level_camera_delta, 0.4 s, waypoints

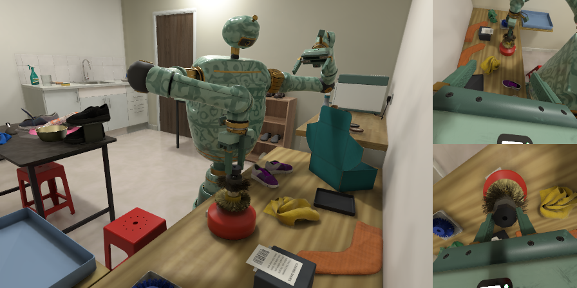R 68 315 710, 0 100 0, 73 0 68, 44. L 382 22 1059, -48 60 -64, -76 8 65, 110. Base. Camera 527, 1 32 95, 100 -3 0

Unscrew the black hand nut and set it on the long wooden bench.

R500479502500501500494 L500500500 B500500500
